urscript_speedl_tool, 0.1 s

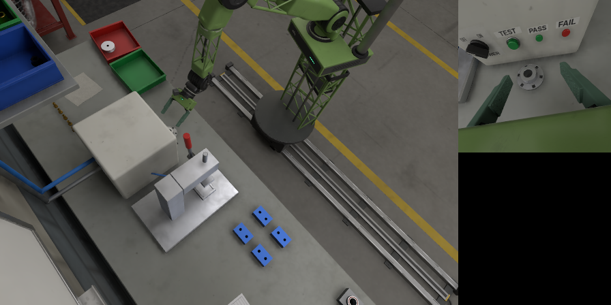R -140 1276 778, -55 57 -61, -75 0 67, 93. Base. Camera 1354, 10 90 43, 99 -11 0

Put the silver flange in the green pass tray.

speedl(in_tool([-0.020, -0.068, 0.038, 0.00, 0.00, 0.00]), a=5)
rq_move(28)
set_base([0.000, 0.000, 0.00])
